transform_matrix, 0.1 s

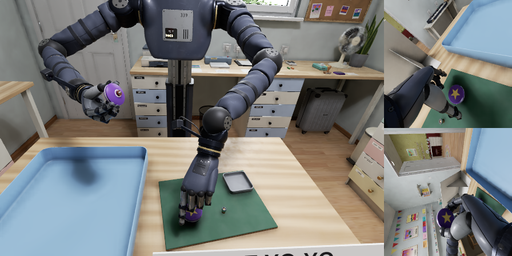R 575 -131 306, 25 83 49, 82 8 -56, 48, tips 14 17 124, 22 82 128, 6 79 125, -10 43 56, -22 42 51. L 693 74 63, 0 0 -100, -92 39 0, 70, tips 15 10 124, 17 -105 124, 6 -45 85, -10 -40 66, -21 -40 60. Base. Camera 1038 56 504, -85 2 -52, 0 100 4
right matrix: 0.506 0.824 0.254 0.575 -0.550 0.082 0.831 -0.131 0.664 -0.561 0.495 0.306; gripper: 0.048; thumb: 0.014 0.017 0.124; index: 0.022 0.082 0.128; middle: 0.006 0.079 0.125; ring: -0.010 0.043 0.056; little: -0.022 0.042 0.051
left matrix: -0.390 -0.921 0.002 0.693 -0.921 0.390 -0.001 0.074 0.000 -0.003 -1.000 0.063; gripper: 0.070; thumb: 0.015 0.010 0.124; index: 0.017 -0.105 0.124; middle: 0.006 -0.045 0.085; ring: -0.010 -0.040 0.066; little: -0.021 -0.040 0.060
base: 0.000 0.000 0.000

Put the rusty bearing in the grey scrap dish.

right matrix: 0.506 0.824 0.254 0.575 -0.550 0.082 0.831 -0.131 0.664 -0.560 0.495 0.306; gripper: 0.034; thumb: 0.015 0.050 0.114; index: 0.021 0.078 0.128; middle: 0.005 0.052 0.114
left gripper: 0.071; thumb: 0.016 0.012 0.124; index: 0.015 -0.106 0.124; middle: 0.006 -0.043 0.075; little: -0.021 -0.040 0.059
